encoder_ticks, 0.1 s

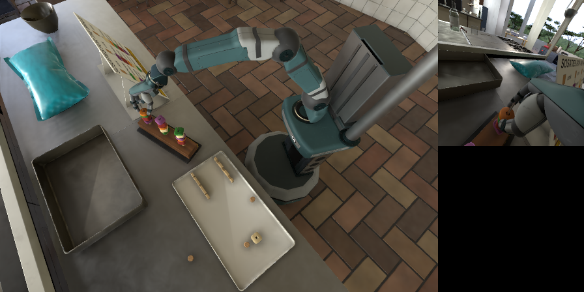R joints 8 32 70 37 31, 762 -66 133, 19 29 -94, 84 -54 0, 17, tips 14 25 124, 15 68 126, 6 45 63. Torso joints 504. Camera 583 477 810, -9 -43 -90, -97 23 -1
2137,2409,2842,2468,2405,17,14,25,124,15,68,126,6,45,63,504

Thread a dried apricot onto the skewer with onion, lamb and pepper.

2137,2409,2842,2469,2405,20,14,22,124,15,71,126,6,45,62,504
